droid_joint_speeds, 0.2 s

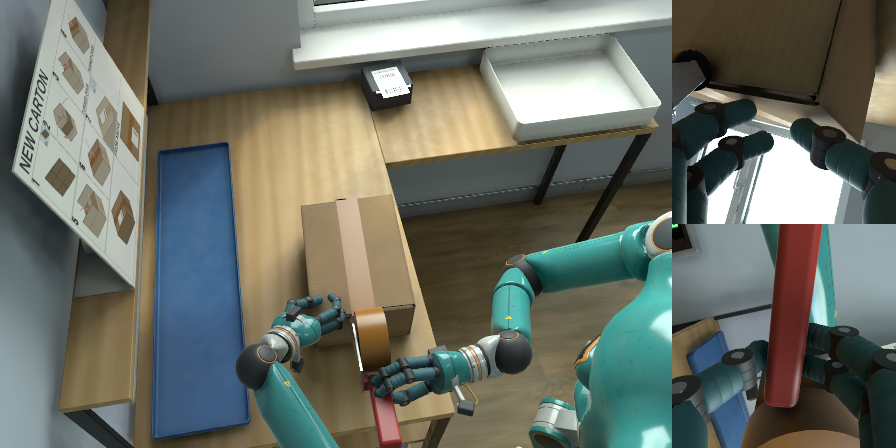R joints 70 12 -55 120 -20 -59 60, 456 206 220, 71 70 3, 9 -13 99, 16, tips 0 -16 145, 12 19 147, -12 16 145. L joints 93 53 -52 63 -48 70 32, 636 71 150, -3 -86 -50, 97 9 -21, 16, tips 0 13 142, 12 -26 145, -12 -14 144. Torso joints 371. Base. Camera 358 523 1144, 28 -51 -81, -89 -45 -2

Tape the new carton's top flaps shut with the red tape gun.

[0.05, 0.01, -0.40, -0.18, -0.28, -0.08, -0.26, 0.99, 0.000, 0.000, 0.000, 0.000, 0.000, 0.000, 0.000, 0.000, 0.000, -0.01, 0.01, 0.00, 0.03, 0.00, -0.01, 0.00, 0.83, 0.000, 0.072, 0.025, 0.000, -0.037, 0.018, 0.000, -0.053, 0.018, 0.002, 0.000, 0.000, 0.00]
